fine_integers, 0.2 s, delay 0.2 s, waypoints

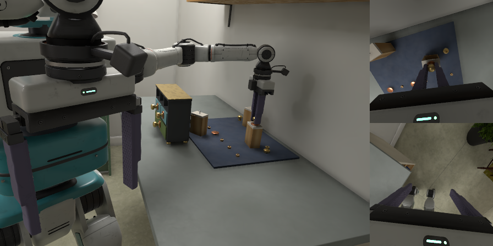R 429 -97 260, 0 0 -100, 0 -100 0, 128. L 217 730 121, 1 0 -100, 82 -58 0, 24. Base. Camera 735 -245 497, -63 69 -36, 72 69 6
42931,-9723,26030,-31388,12,-23,12800,21711,73000,12097,-27910,-14414,-129,2360,0,0,0

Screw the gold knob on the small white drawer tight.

42943,-9683,26026,-31399,13,-18,12800,21660,72980,11696,-28384,-13578,-16,3360,-34,-10,2
